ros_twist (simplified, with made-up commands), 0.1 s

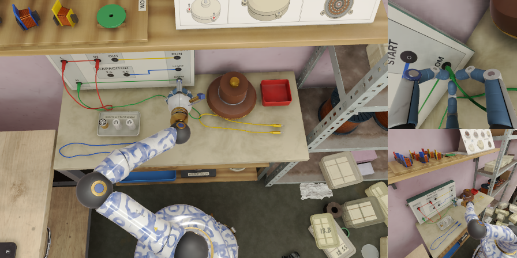R 650 -36 55, 90 -9 -42, -42 5 -91, 15, tips 0 -15 133, 13 8 133, -13 8 133. Base. Camera 55 -16 1129, 36 -4 -93, -13 -99 -1

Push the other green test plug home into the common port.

twist: {linear: {x: 0.000, y: 0.000, z: 0.000}, angular: {x: 0.00, y: 0.00, z: 0.00}}
gripper: {position: 0.006}
thumb: {thumb_x: 0.000, thumb_y: 0.000, thumb_z: 0.000}
index: {index_x: 0.000, index_y: 0.000, index_z: 0.000}
middle: {middle_x: -0.005, middle_y: 0.004, middle_z: -0.009}
cmd_vel: {linear: {x: 0.000, y: 0.000}, angular: {z: 0.00}}
